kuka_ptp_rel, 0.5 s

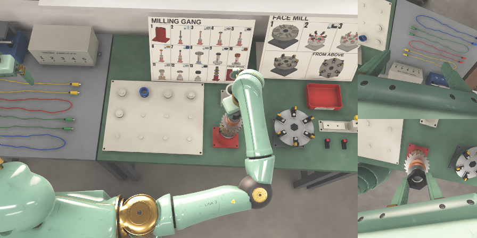R joints 86 86 -62 92 142 -137 -142, 386 -550 294, 1 0 -100, 35 -94 0, 35. L joints 136 28 -109 85 163 -116 91, 482 156 415, 0 0 -100, 0 100 0, 110. Torso joints 356. Base. Camera 11 -350 1301, 34 0 -94, -5 -100 -1

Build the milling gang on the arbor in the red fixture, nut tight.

R: PTP_REL {A1 -1.69, A2 0.74, A3 -0.72, A4 0.57, A5 -2.85, A6 4.37, A7 13.94}
R: GRIP(1.1)
L: PTP_REL {A1 -0.01, A2 -0.15, A3 0.00, A4 -0.12, A5 0.03, A6 -0.02, A7 0.03}
